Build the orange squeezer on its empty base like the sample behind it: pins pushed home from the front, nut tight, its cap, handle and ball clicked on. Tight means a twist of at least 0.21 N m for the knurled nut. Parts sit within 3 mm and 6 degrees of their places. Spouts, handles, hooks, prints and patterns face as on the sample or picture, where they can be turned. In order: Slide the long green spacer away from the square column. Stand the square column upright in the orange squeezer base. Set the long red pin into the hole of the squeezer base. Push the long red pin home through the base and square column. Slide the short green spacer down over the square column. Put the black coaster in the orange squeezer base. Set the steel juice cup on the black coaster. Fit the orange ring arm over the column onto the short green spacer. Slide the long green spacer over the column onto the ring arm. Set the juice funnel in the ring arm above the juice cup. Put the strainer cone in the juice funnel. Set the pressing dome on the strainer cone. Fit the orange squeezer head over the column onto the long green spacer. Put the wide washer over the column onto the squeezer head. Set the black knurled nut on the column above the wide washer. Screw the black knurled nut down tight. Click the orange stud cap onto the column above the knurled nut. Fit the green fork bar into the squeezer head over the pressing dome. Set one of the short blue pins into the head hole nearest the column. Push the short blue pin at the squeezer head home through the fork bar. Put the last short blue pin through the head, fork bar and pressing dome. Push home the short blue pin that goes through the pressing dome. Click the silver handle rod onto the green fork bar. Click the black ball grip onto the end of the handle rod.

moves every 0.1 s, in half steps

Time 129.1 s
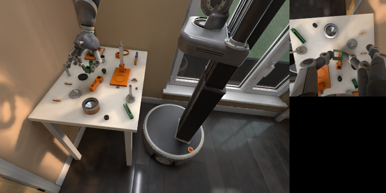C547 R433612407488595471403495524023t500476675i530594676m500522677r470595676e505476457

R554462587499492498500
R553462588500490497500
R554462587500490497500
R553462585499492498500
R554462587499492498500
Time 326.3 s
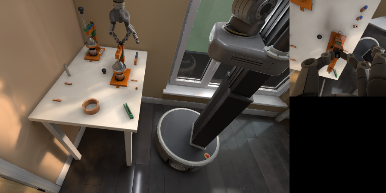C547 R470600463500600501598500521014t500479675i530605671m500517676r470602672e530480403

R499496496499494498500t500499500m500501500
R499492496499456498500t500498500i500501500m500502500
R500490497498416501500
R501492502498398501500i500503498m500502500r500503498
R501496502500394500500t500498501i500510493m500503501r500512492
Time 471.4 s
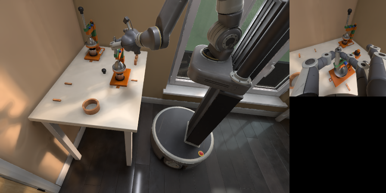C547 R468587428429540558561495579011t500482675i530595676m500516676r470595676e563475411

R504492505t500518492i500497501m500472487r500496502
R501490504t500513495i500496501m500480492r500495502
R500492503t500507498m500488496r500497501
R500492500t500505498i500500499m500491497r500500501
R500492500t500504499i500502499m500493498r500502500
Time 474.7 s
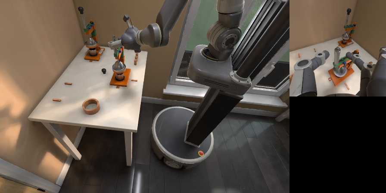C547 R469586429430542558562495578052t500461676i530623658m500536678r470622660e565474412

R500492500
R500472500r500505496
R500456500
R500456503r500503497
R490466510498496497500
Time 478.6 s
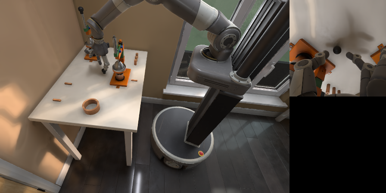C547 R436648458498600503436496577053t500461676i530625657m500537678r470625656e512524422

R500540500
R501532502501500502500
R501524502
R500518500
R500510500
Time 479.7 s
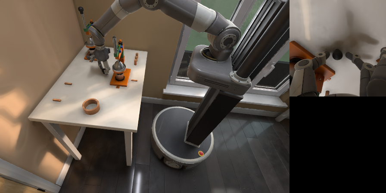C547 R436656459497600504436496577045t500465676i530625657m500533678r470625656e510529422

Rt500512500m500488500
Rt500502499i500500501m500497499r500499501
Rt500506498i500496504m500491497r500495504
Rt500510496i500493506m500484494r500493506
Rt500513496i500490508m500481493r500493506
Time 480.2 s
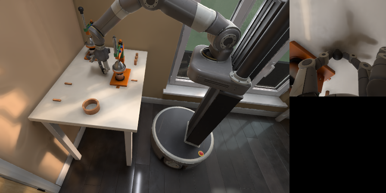C547 R436656459497600504436496577027t500473675i530621661m500523677r470621660e510529422

R500496500i500491507m500482494r500492506
R500480500i500494504m500482494r500492506
R500458500i500498502r500492506
R500432500t500512496r500492505
R500412500i500501499r500492505
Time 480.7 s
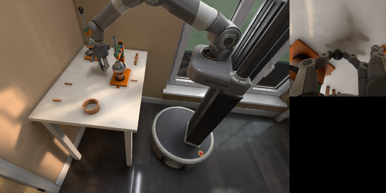C547 R436647459497600504436495577026t500474675i530608670m500523677r470609669e513523422

R502402499i500499500r500492505
R503398498i500497502r500492505e527450483
R504398495502500499500i500495503e526454481
R507398492
R510398490500500497500
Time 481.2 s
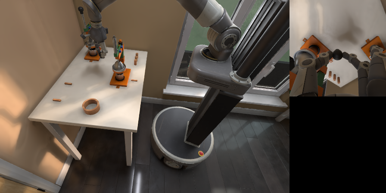C547 R437622458497600504436495577026t500474675i530604672m500523677r470599675e521509418

R512398489500500497500
R514400485
R519402481502500499500i500498501
R525404477
R530406470
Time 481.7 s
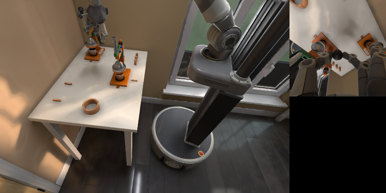C547 R442592453497600505436494577026t500474675i530602674m500523677r470599675e532495414

R537412465500500497500
R542418459
R549426452502500499500
R555432447503500498500
R557436446
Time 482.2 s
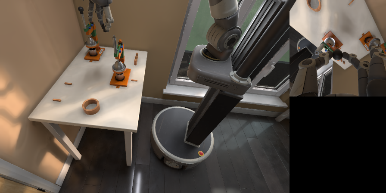C547 R454570441497600507436493577026t500474675i530601674m500523677r470599675e549482409

R552444446
R544458455
R535474467
R523496478
R514514485
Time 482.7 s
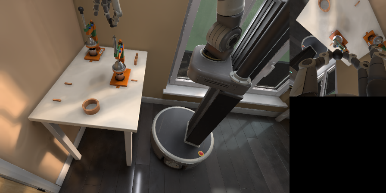C547 R465560430497600507436493577026t500474675i530601674m500523677r470599675e563475408

R507530492
R502536499
R498526501
hold
hold
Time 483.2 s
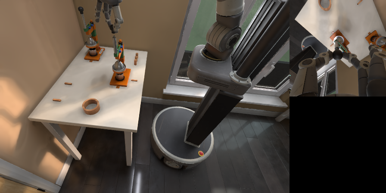C547 R466567429498600507436494577026t500474675i530601674m500523677r470599675e562476408

hold
hold
hold
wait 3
R503508500
R503514500
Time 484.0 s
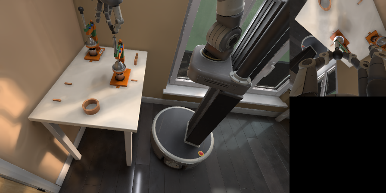C547 R466568429498600507436494577026t500474675i530601674m500523677r470599675e562476408

R500514500
R498510501
R500510500
R500512500499500498500
R500510500
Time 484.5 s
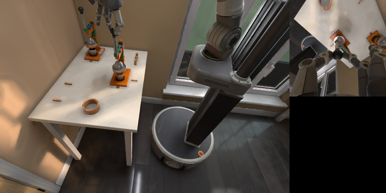C547 R466571429499600507436494577026t500474675i530601674m500523677r470599675e561476407

R500508500500500500500
hold
hold
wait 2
R501502502t500521492i500500499m500469486r500502499
R501504502t500531486m500455475
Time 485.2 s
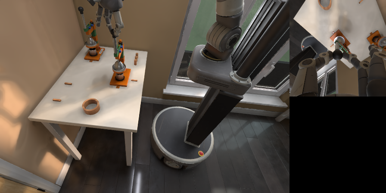C547 R466572429499600507436494577026t500474675i530601674m500523677r470599675e560476407

R500508500t500532485i500498500m500454474r500501499
R500510500t500533484i500495502m500453473e496504491
R501516502t500532485r500499500
R501520502i500496502r500497501
R501524504
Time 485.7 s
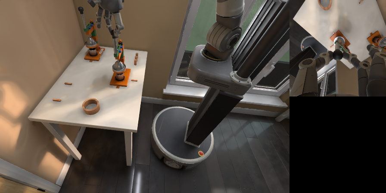C547 R466573429498600507436494577024t500475674i530596675m500523677r470598675e560477406

R501528504r500496501
R500532507
R500532507
R502532509
hold
hold
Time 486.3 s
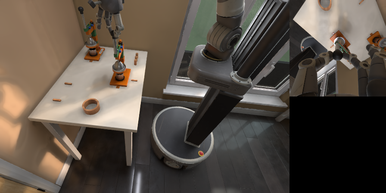C547 R466574429498600506436494577024t500475674i530595676m500522676r470594676e560477406

R500512507t500528489i500498501m500459480r500499501
R500494507t500522492i500496502m500466486r500496502
R499492506t500517494i500494502m500474490r500494503
R501494502t500512497i500494502m500482494r500494502
R500494500t500507498i500498501m500490497r500498501
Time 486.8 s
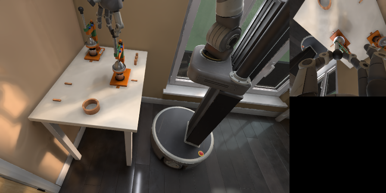C547 R466572430499600507436494577026t500473675i530589678m500523677r470588679e560477407

R500492500t500506499i500502499m500492498r500502499
Rt500505499i500505498m500494498r500505498
Rt500504499i500508497m500495498r500508497
R502496499t500503499i500511495m500496499r500511495
Ri500512494m500496499r500512494
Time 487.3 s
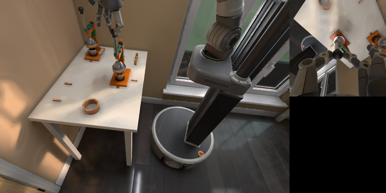C547 R466571430499600507436494577028t500473676i530599674m500524678r470599674e561477407

R500498500t500502499i500511494r500511494
Rt500502500i500510495m500497499r500510494
Ri500508495r500508495
Rt500501500i500506496r500507496
Rt500503499i500505497m500496499r500505497
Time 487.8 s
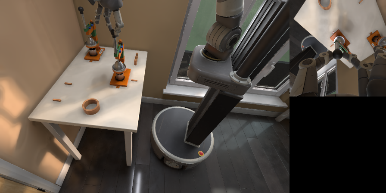C547 R466571429499600507436494577028t500473676i530612667m500524678r470613666e560477407

R501496502t500505498i500499501m500492497r500498501
R501494502t500506498i500494504m500491497r500494504
R501494504i500495503r500492505
R501492504i500494504r500492505
Ri500493504r500492505
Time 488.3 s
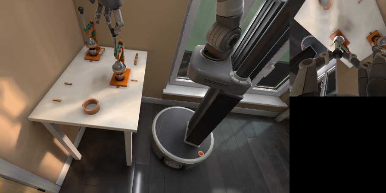C547 R466570430499600507436494577026t500474676i530607670m500523678r470605671e561476407

Ri500493504r500492504
Ri500495503
Ri500495502r500496502
Ri500496502r500496502
hold
Ri500496502
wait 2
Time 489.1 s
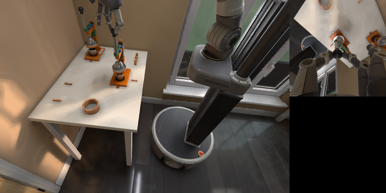C547 R466570430499600507436494577026t500474675i530596676m500523678r470595676e561476407

R500502497
R499506496
R499504496
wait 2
Rt500504499m500494498
Rt500501500m500498500
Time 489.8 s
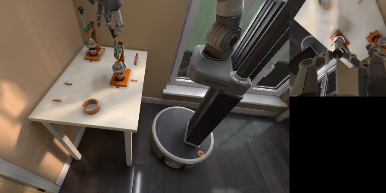C547 R466571430499600507436494577026t500474676i530595676m500523677r470595676e561477407

Rt500499500m500501500
Rt500498500m500502500
Rt500497500m500503500
Rt500496500m500504500
Rt500490500i500514492m500511500r500514492
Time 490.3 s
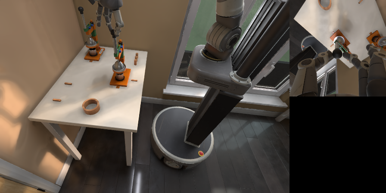C547 R466571430499600507436494577035t500469676i530596676m500527678r470595676e561477407

Ri500520488r500517491
Rt500493500i500520487r500517490
Ri500515489m500503500r500516489
Ri500511492m500502500r500512490
Ri500507494r500509492
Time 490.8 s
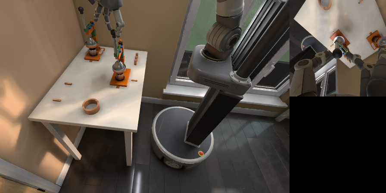C547 R466571430499600507436494577052t500461676i530623659m500536678r470620661e561477407

Rr500504496
R500490500r500503497
R500474500r500503497
R500456500i500503497
R500444500i500506495r500503497
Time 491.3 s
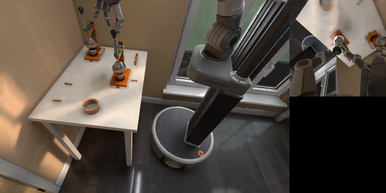C547 R466564429499600507436494577052t500461676i530618663m500537678r470617663e562476407

R501436502r500503497
R500436500i500505496
R500450500i500503497r500505496
R500468500
R500484500i500501499r500506495
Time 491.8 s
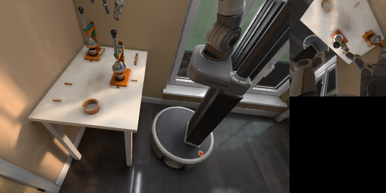C547 R466551429498600507436494577052t500461676i530624657m500537678r470619662e564475408

Rr500505496
Rr500505496
hold
hold
Rr500502498
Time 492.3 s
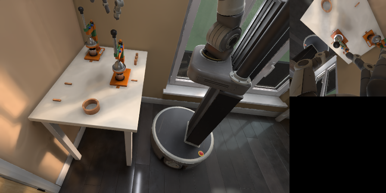C547 R466551429499600507436494577052t500461676i530625657m500537678r470623659e564475408

hold
hold
hold
hold
hold
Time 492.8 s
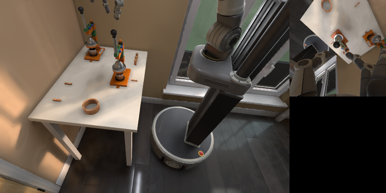C547 R466551429499600507436494577052t500461676i530625657m500537678r470623659e564475408

done
